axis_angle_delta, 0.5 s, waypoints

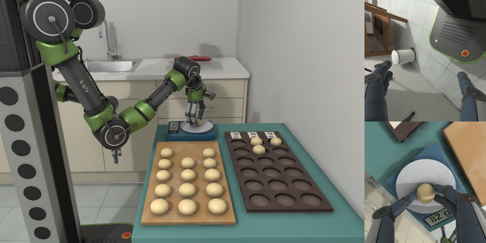R 501 47 908, 0 0 -100, -57 -82 0, 32, tips 0 -25 145, 12 24 147, -12 24 146. L 147 129 713, 16 -63 -76, -19 74 -65, 126, tips 0 75 145, 12 -74 147, -12 -74 147. Base. Camera 383 -1051 1351, 5 93 -38, 100 -6 -2

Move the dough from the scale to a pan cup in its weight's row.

right position: 0.0 0.0 0.1; gripper: 4.4; thumb: 0.0 -0.5 0.0; index: 0.0 0.5 0.0; middle: 0.0 0.5 0.0
left position: 0.0 0.0 0.0; rotation: 0.72 0.70 -0.02 0.1
base: 0.0 0.0 0.0
